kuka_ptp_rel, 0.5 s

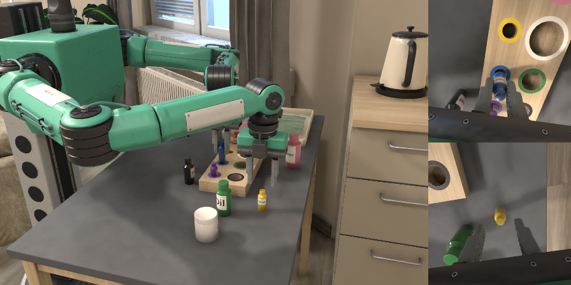R joints 86 32 -84 76 -95 94 -47, 707 -204 888, 0 -1 -100, 100 0 0, 46. L joints 83 12 -82 92 83 -96 -11, 557 -43 880, 0 0 -100, 100 0 0, 20. Torso joints 539. Base. Camera 863 -1016 1355, -29 87 -41, 95 31 -4

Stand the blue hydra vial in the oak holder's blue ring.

R: PTP_REL {A1 0.05, A2 -0.03, A3 0.02, A4 0.12, A5 0.03, A6 0.07, A7 0.14}
L: PTP_REL {A1 -0.20, A2 0.02, A3 -0.13, A4 -0.08, A5 -0.20, A6 0.18, A7 -0.11}
L: GRIP(15.5)
